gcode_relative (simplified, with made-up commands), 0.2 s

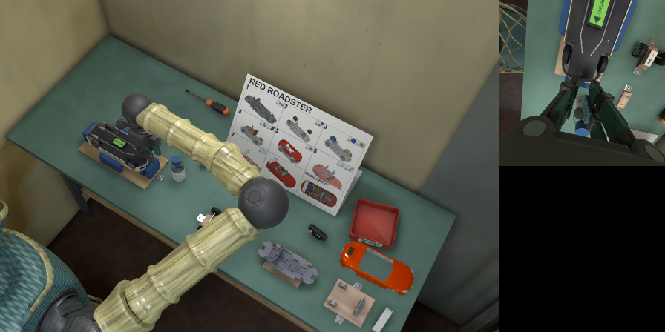R 622 -15 887, 1 0 -100, 100 -8 1, 18. Camera -39 -687 2355, 45 22 -87, 47 -88 1

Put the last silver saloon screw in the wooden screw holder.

G91 G1 X-5.7 Y1.7 Z-7.0
